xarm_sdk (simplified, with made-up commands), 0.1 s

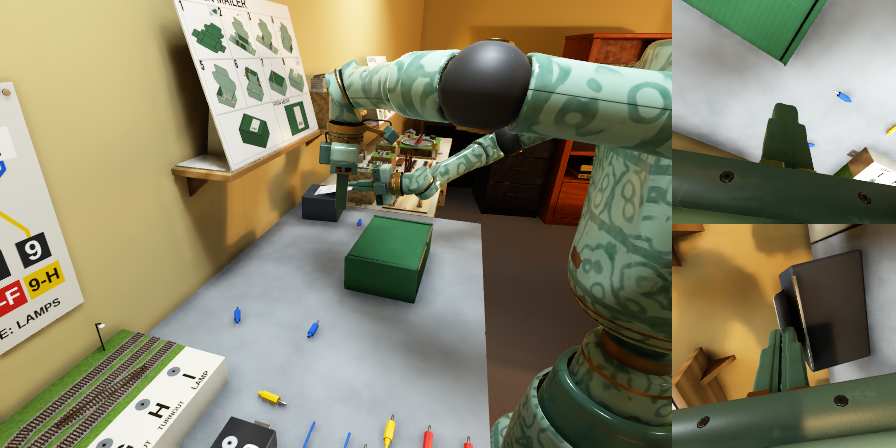R 685 -279 100, 98 -6 -17, -17 -1 -98, 0. L 597 107 200, 5 3 -100, -31 95 1, 0. Base. Camera 388 749 465, 29 -86 -42, -95 -33 1
right.set_servo_cartesian([685.1, -279.0, 99.5, -100.0, -1.1, -93.3])
right.set_gripper_position(1)
left.set_servo_cartesian([597.5, 107.4, 199.7, 179.5, 3.4, -162.2])
left.set_gripper_position(0)
base.move(0.0, 0.0, 0.0)

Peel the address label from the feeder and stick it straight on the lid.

right.set_servo_cartesian([678.5, -279.4, 132.1, -100.0, -1.1, -93.0])
right.set_gripper_position(2)
left.set_servo_cartesian([597.0, 107.7, 199.5, 179.6, 3.4, -162.2])
left.set_gripper_position(1)
